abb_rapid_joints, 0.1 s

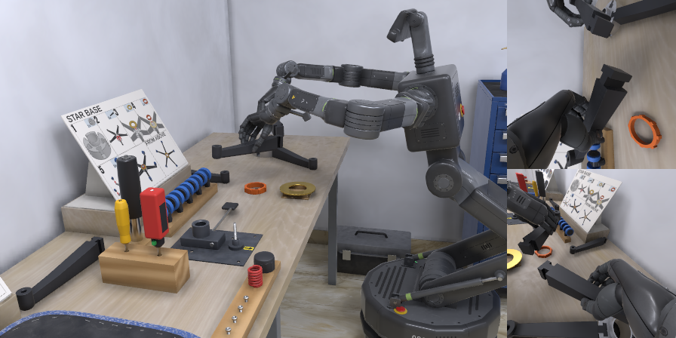R joints 106 8 -82 59 105 -59 13, 610 116 168, -27 28 -92, 72 70 0, 27, tips 17 27 124, 21 70 125, 4 68 125, -12 66 121, -28 65 109. L joints 127 77 -108 110 72 -53 -12, 561 402 147, 35 42 -84, -76 65 1, 27, tips 17 -26 124, 21 -70 125, 4 -67 125, -12 -64 121, -27 -64 109. Torso joints 157. Base. Camera -131 1789 591, 42 -85 -32, -90 -43 -4
T_ROB_R: MoveAbsJ [106.4,7.6,-82.2,59.4,104.7,-59.4,12.7], vmax, fine, tool0;
T_ROB_R: g_MoveTo 26.6;
T_ROB_R: Set_thumb [17.1,27.1,123.9];
T_ROB_R: Set_index [21.2,69.6,125.5];
T_ROB_R: Set_middle [4.0,67.9,125.3];
T_ROB_R: Set_ring [-12.0,66.0,121.2];
T_ROB_R: Set_little [-27.6,64.7,109.5];
T_ROB_L: MoveAbsJ [126.9,77.2,-108.0,109.8,72.1,-53.0,-12.5], vmax, fine, tool0;
T_ROB_L: g_MoveTo 27.1;
T_ROB_L: Set_thumb [17.4,-26.3,124.1];
T_ROB_L: Set_index [20.9,-69.9,125.4];
T_ROB_L: Set_middle [4.1,-66.9,125.4];
T_ROB_L: Set_ring [-12.0,-64.2,121.2];
T_ROB_L: Set_little [-27.4,-64.3,109.0];
Set_torso [157.0];
Set_base [0.0,0.0,0.0];

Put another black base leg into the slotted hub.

T_ROB_R: MoveAbsJ [106.6,7.8,-82.2,59.9,104.6,-59.4,13.0], vmax, fine, tool0;
T_ROB_R: g_MoveTo 12.0;
T_ROB_R: Set_thumb [18.4,57.9,111.3];
T_ROB_R: Set_index [20.7,53.8,121.1];
T_ROB_R: Set_middle [3.9,56.9,121.4];
T_ROB_R: Set_ring [-11.6,61.3,119.7];
T_ROB_L: MoveAbsJ [127.1,77.6,-107.9,110.2,72.1,-53.3,-12.5], vmax, fine, tool0;
T_ROB_L: g_MoveTo 12.7;
T_ROB_L: Set_thumb [18.3,-57.4,111.5];
T_ROB_L: Set_index [20.4,-54.3,121.2];
T_ROB_L: Set_middle [4.6,-55.3,121.3];
T_ROB_L: Set_ring [-12.4,-60.5,119.6];
Set_base [47.0,-32.2,-3.8];
